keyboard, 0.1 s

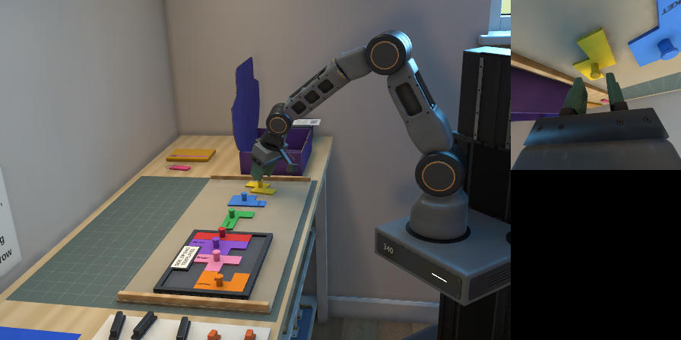R -14 567 1506, -32 91 28, -65 0 -76, 33. Base. Camera 1451, -2 35 94, 100 6 0

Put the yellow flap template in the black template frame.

> a1 f2
